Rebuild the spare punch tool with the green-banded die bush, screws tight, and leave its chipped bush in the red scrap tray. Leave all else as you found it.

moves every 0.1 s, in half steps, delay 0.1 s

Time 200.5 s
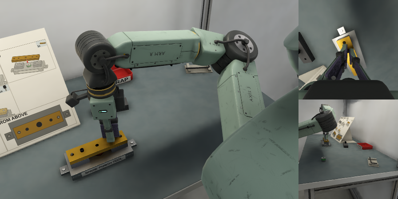C540 R469629370500600500518500402004e550591402

R501500501500384500500e500508503
R499500501499380499500e499504501
R499500501499384499500e501502501
R499500501500384500500e501502501
R499500501500382500500e504496499
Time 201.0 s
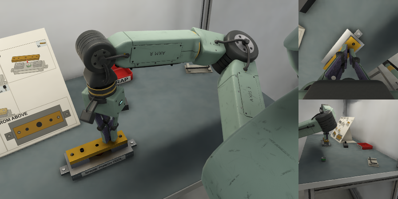C540 R469629370500600500596500471004e550591402

R499500501500382500500e503494497
R499500501499380499500e499502501
R497500500499382499500e500498500
R497500500499382499500e501494499
R497500500500384500500e497506503
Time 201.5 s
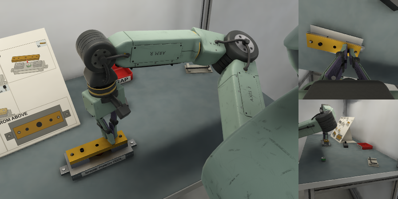C540 R469629370500600500568500574004e551590402

R497500500500386500500
R497500500499398499500
R499500499499414499500e487524507
R499500499500450500500
R499500499500482500500
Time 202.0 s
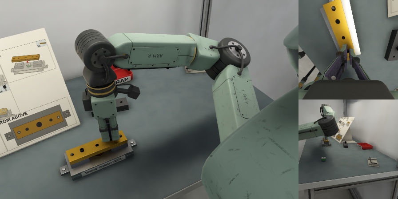C540 R469629371500600500472500596004e548596404

hold
hold
R500498500
R500494500
R499484499
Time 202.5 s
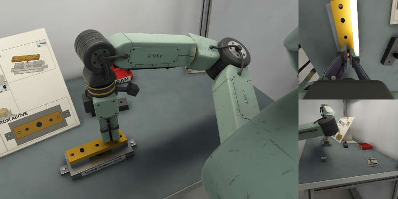C540 R469629371500600500469500595004e547596404

R499476499e501482496
R501474501500502500500
R500474506500506500500
R500478520500522500500
R502482535500542500500
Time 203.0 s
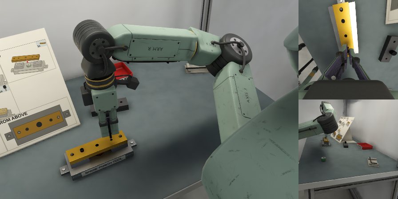C540 R469623371500600500471500596004e547593403

R505488555500566500500
R505490569501584501500
R503492576501592501500e535464481
R502494581501598501500
R504500582503598500500
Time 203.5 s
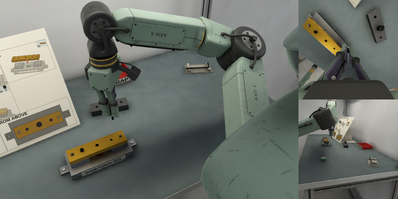C540 R470620386500600499534501594004e555586400

R505504583503598500500
R505508581501598501500
R505510578501598501500
R505510569501584501500e499496499
R502508558503570500500e494510506
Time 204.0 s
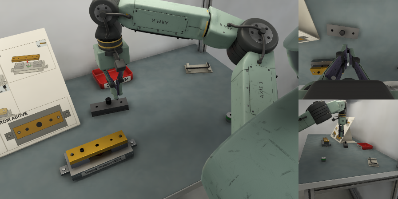C540 R471622410500600500598500521004e558580396

R500508537503546500500e494510506
R500504517500522500500
R500500506500508500500
hold
hold
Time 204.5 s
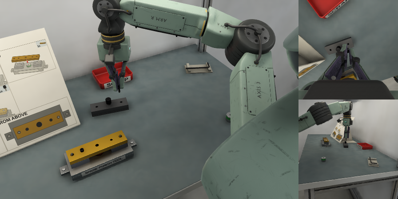C540 R472623417500600500600500491004e557581397

hold
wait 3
R500508500
R501518499
R503534500
R503546500
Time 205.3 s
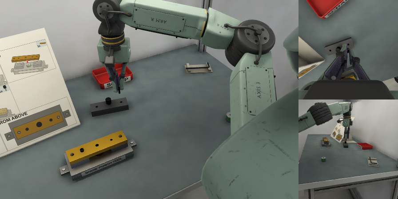C540 R472625417500600500600500491004e558582397

R500544500
R500534500
R500528500
R500524500
R500516500
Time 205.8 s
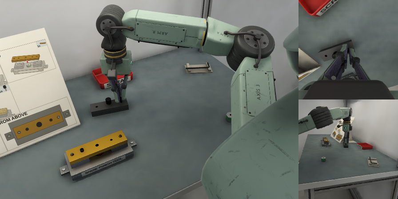C540 R472635417500600500600500491004e559587399

R500510500
hold
hold
hold
R500500500500500500510
hold
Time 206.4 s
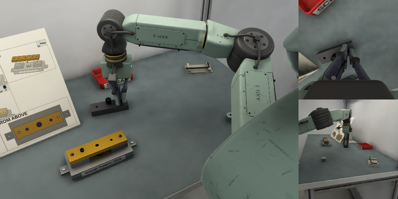C540 R472637417500600500600500491004e560588399

hold
hold
hold
hold
R500496500
R500492500
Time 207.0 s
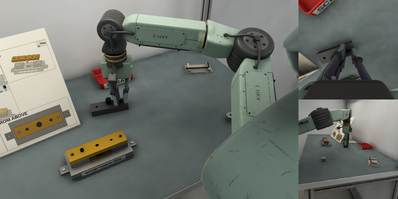C540 R472637417500600500600500491016e560588399

R500478500
R500458500
R499442496500508500500
R496438487500522500500
R491448477500542500500
